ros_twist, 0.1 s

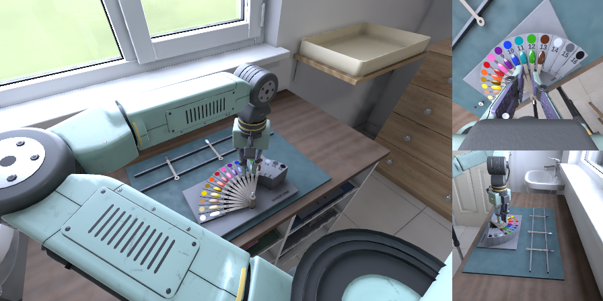R 560 -167 102, 0 0 -100, -68 -74 0, 14. Base. Camera 273 91 546, 60 -38 -70, -57 -82 -3

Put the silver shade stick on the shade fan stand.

twist: {linear: {x: 0.224, y: 0.005, z: 0.000}, angular: {x: -0.01, y: 0.01, z: 0.73}}
gripper: {position: 0.014}
cmd_vel: {linear: {x: 0.000, y: 0.000}, angular: {z: 0.00}}
